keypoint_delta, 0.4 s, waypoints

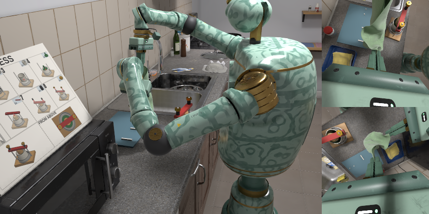R -97 349 1252, -9 99 -14, -50 -17 -85, 2. L -101 454 1151, 7 79 61, 96 11 -26, 2. Base. Camera 726, -1 39 92, 100 4 0

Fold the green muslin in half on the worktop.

R507519508488498497485498511 L490483505484516478493516477 B500500500
